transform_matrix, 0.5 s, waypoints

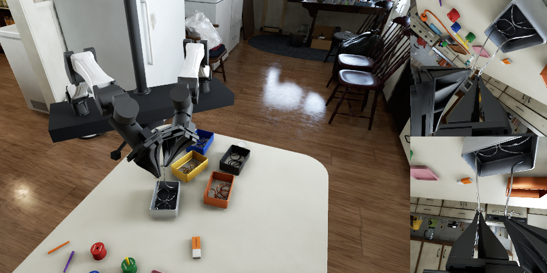R 672 -110 148, 66 44 -61, -58 81 -4, 2. L 637 -73 149, 77 -43 -47, -2 73 -69, 2. Camera 1220 -210 679, -74 33 -59, 40 92 2
right matrix: -0.474 -0.581 0.661 0.672 -0.383 0.812 0.440 -0.110 -0.793 -0.044 -0.608 0.148; gripper: 0.002
left matrix: -0.639 -0.018 0.769 0.637 -0.537 0.726 -0.429 -0.073 -0.551 -0.687 -0.473 0.149; gripper: 0.002

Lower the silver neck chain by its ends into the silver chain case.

right matrix: -0.565 -0.583 0.584 0.670 -0.409 0.813 0.416 -0.109 -0.717 -0.004 -0.697 0.075; gripper: 0.000
left matrix: -0.679 -0.092 0.729 0.640 -0.519 0.762 -0.387 -0.072 -0.519 -0.641 -0.565 0.080; gripper: 0.000
